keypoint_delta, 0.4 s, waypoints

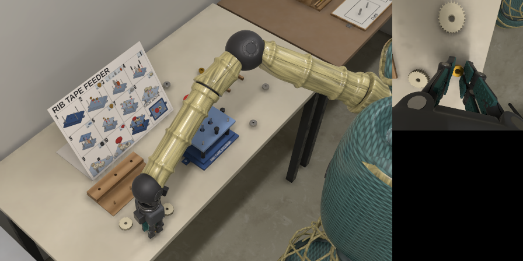R -132 1452 773, 0 100 0, 63 0 -78, 20. Base. Camera 1486, 0 78 63, 100 0 0

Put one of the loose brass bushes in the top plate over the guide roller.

R540430632507501492495501507 B500500500
